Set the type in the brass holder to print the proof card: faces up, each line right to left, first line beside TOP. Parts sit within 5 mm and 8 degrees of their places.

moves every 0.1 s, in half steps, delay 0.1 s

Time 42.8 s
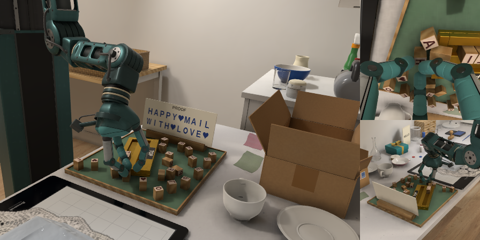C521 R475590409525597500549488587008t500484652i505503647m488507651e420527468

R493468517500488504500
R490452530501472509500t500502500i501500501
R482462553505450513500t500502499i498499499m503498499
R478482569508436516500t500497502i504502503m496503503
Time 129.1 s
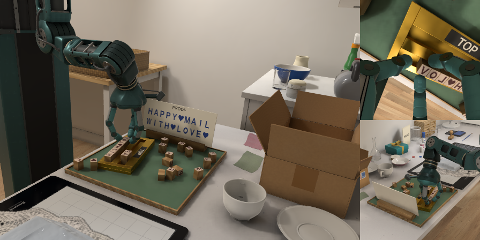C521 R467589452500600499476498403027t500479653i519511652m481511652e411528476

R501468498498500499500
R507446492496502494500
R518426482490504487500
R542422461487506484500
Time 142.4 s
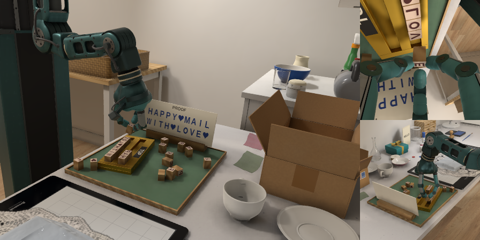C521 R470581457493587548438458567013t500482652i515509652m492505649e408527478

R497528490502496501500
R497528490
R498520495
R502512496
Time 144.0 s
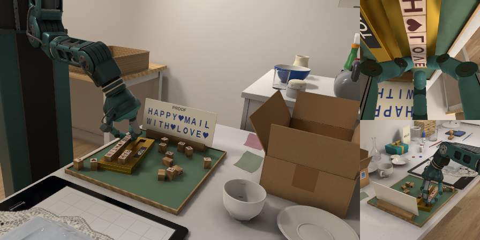C521 R468589456513589543430478567016t500482652i515509653m488507650e399526486

Rt500501500i499499500
Rt500499500i501500500m500500499
R500502500502502501500t500499500i501501500m498501500
Rt500498499i502501499
Rt500498500m497502501
Rt500498500i502501500
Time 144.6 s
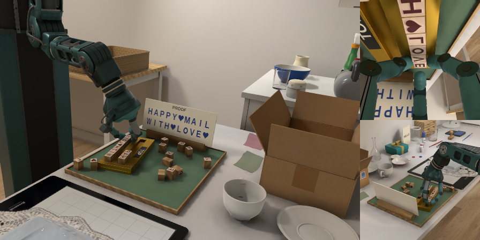C521 R468590456513589544430477568021t500480652i518510652m487508650e399526486

Rm497502500
Rm497502501
hold
hold
R500494500
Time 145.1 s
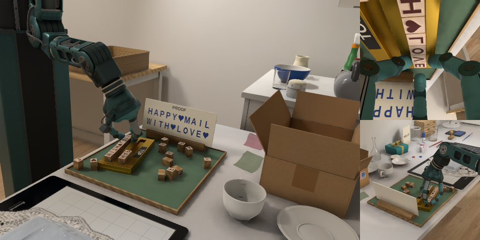C521 R468590456513589544430477568024t500479652i519511653m484510651e399526486

R499486502
R499478502m499501500
R498474495497500501500m498501501
R492480473490500513500
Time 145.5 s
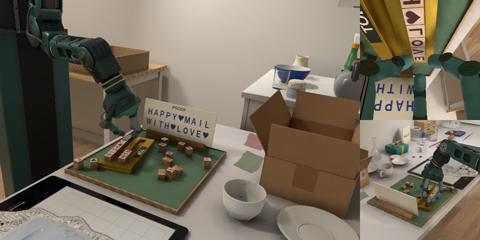C521 R468585455513589543430477568025t500479652i519511653m483510652e399526487

R484492450481500525500
R478498433473500534500
R473500424469500539500
R472500420468500541500
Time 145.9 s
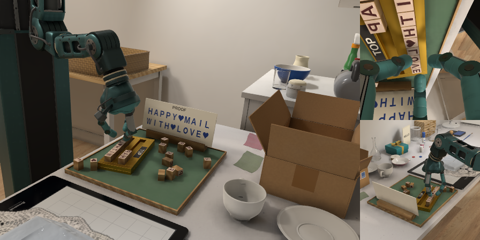C521 R462585442491596526436474573026t500479652i519511653m482511652e405527481

R472500420468500541500
R472500420466500540500
R473500424467498538500
R476502436472498532500
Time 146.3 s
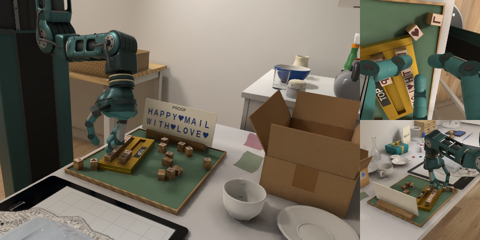C521 R455585424463593504444475579026t500479652i519511653m482511652e413528474

R483504452479500524500
R491502475488500513500
R497500492
hold
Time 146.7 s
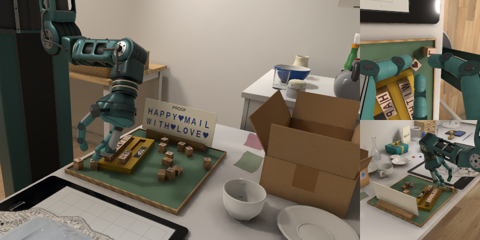C521 R453585417453588495446476581026t500479652i519511653m482511652e416527472

hold
R491510507
R483520510
R484528507
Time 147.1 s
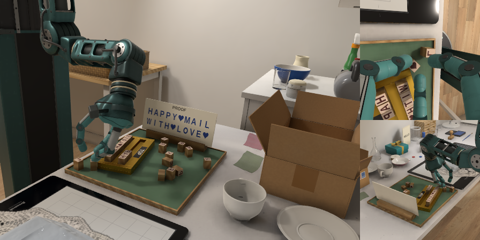C521 R451587418453588495446476581026t500479652i519511653m482511652e414528473

R495528502t500502500i497499500m502499500
R499520502t500504500i496497500m504498500
R502508501t500504500i495497500
R502504501t500502500i496497500m504498500
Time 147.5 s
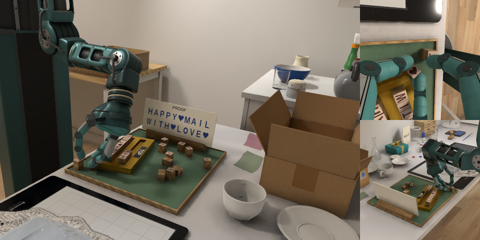C521 R450591419453588495446476581020t500481652i515509653m484509653e414528474

R502500501t500502499i497498498m503498498
R502492501t500505497i493496496m507496496
R501480498t500506497m508495495
R502456496t500507497i495497497m508495496
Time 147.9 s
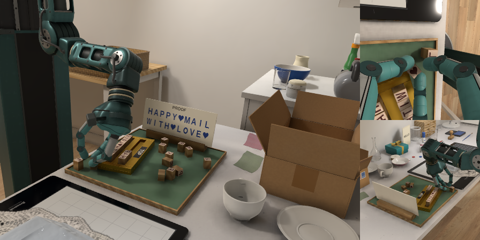C521 R450589418453588495446476581014t500482652i509505650m485509652e414528474

R503432493500504500500
R509416478500514500500m507496497
R517418464500524500500t500506498
R533452457500534500500
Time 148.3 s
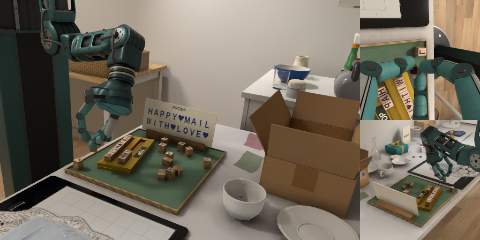C521 R452573414454589499454477586012t500482652i507504648m485509652e419527470

R546498461500542500500
R545548475501536503500
R533580492501526503500
R516580502
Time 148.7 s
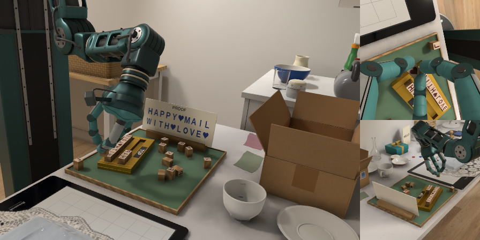C521 R461581409454588512478476594012t500482652i507504648m485509652e431524460

R507564503498504499500
R502542501
R500524500
R500512500
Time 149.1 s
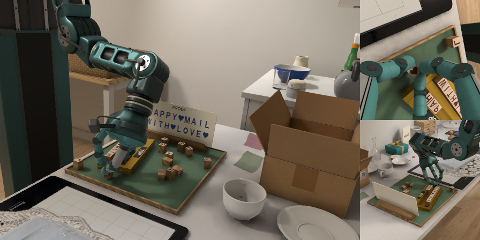C521 R462591409454588512480476595012t500482652i507504648m485509652e433523459

R500506500
hold
hold
Rt500503499m504498498
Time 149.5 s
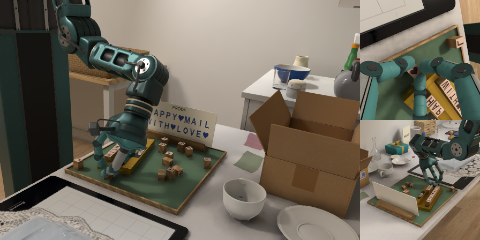C521 R462591409454588512479477595012t500483652i507504648m485509652e433523459

R500502500500502500500t500501500m501500500
Rt500499500i501501500m499500500
Rt500498500i502501500m499501500
R500500500498502499500t500498500i503502501m498501500
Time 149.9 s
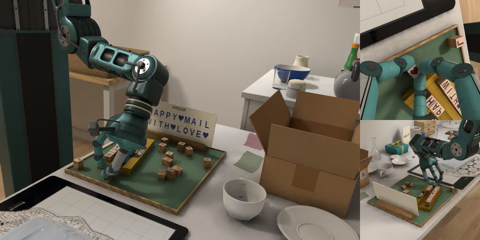C521 R462591409454588512480477595015t500481652i508504648m484510652e433523459

Rt500498500
Ri502501500m498501500
Ri504503501
Ri506504502
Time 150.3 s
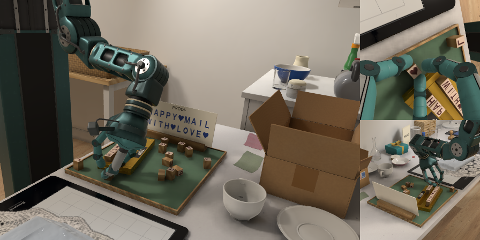C521 R462591409455588512481478596020t500479652i511506649m482511652e433523459

Ri507504503
Rt500499500
R500494500502498501500i503502502
R500488500i502501501
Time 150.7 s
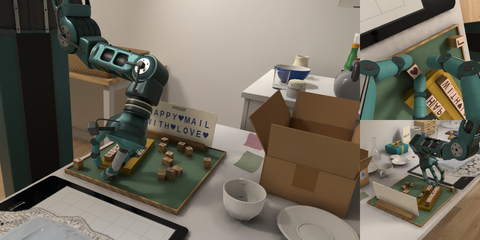C521 R462591409454588512480477595026t500478652i517510652m481511652e433523459

R500478500
R500472500496504498500
R502478501487522490500
R502490501477542482500
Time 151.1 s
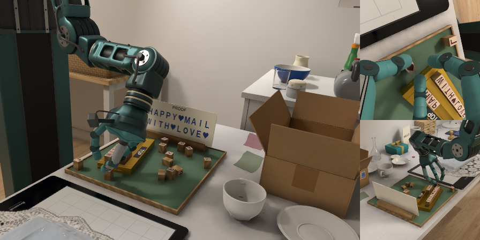C521 R462586409458590511486481597027t500478652i518511652m481511652e432524460

R503496499471560475500
R504498500468570472500
R504498500470576468500
R504500500477576467500
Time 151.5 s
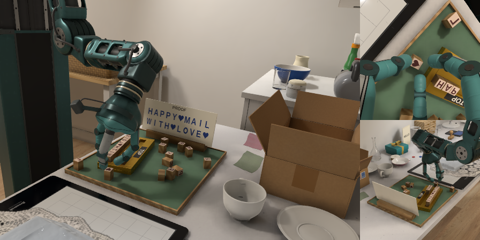C521 R463586409482598505533501594027t500478652i518511652m481511652e427525463

R504500500484564470500
R503502499489548478500
R503500499496526488500
R503500499500508496500
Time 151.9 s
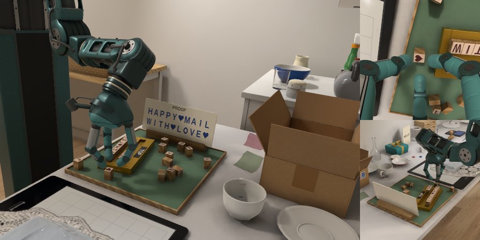C521 R465586409500600500564500577027t500478652i518511652m481511652e425526464

R500500500
hold
R500502500
R503512499500506500500
R503522497500512500500
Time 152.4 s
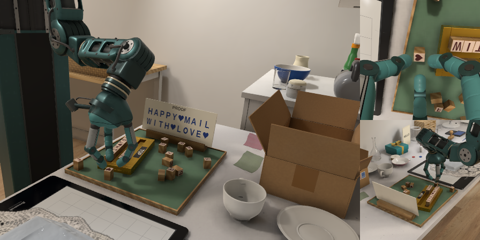C521 R465586409500600500565500576027t500478652i518511652m481511652e425526464

R503526497500510500500
R501524498t500503500i498499500m502499500
R500516500t500505500i496498500m504498500
R499508502t500505500
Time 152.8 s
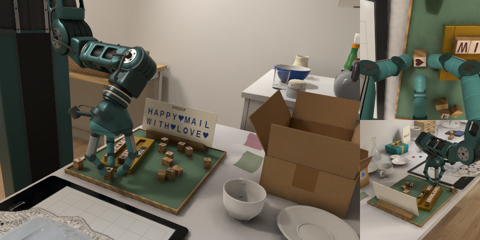C521 R465592408500600500569500572024t500480652i518510652m482510652e427525463

R497502501t500505500i496498500m504498500
Rt500502499i497499499m502499499
R498492499t500504497i493496496m505497497
R499480502499498502500t500506497i491495495m506496496
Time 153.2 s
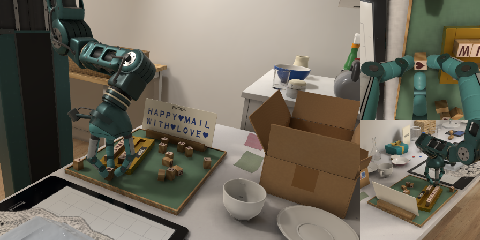C521 R465592409500600500569500572018t500482653i516509653m486508652e426525463

R501462513501488503500t500506497
R504452532500474504500t500507497
R506462554501454507500
R507482572505438509500m501499500
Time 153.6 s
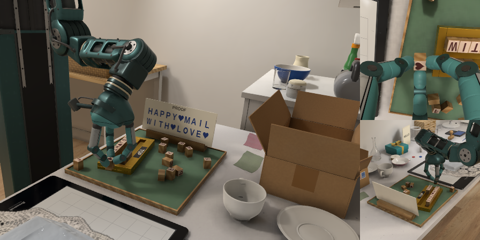C521 R465584413498600500559502581013t500483652i515509652m491505649e423527468

R510494582507430509500
R509498584507428509500
R508500581509428510500
R508502581511430509500
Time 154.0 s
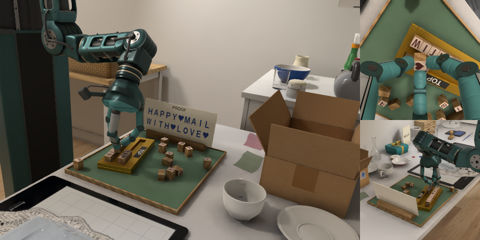C521 R467582431490599501510500599013t500483652i515509652m492505649e413528475

R510502582513430510500
R510502582514430508500
R510500582516432509500
R509500579517434507500
